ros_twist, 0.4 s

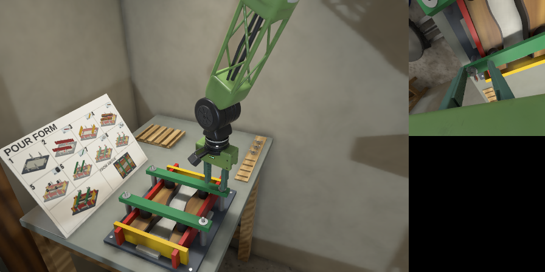R 883 81 116, 0 0 -100, 96 27 0, 44. Base. Camera 417 517 663, 66 -55 -51, -65 -76 0

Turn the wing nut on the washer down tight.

twist: {linear: {x: -0.027, y: -0.048, z: -0.030}, angular: {x: -0.01, y: -0.01, z: 0.00}}
gripper: {position: 0.044}
cmd_vel: {linear: {x: -0.001, y: 0.000}, angular: {z: -0.001}}
